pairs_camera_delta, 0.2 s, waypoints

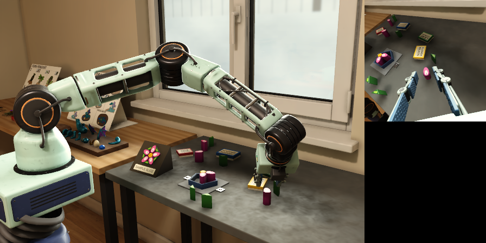R 246 167 1069, 7 49 87, 100 -2 -7, 44. Base. Camera 1343, -4 -96 -27

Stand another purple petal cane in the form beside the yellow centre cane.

position x=+1 y=+5 z=+9 rotation rx=+1.4 ry=+0.5 rz=+0.0 | base forward=+0 left=+0 turn_left=+0.0
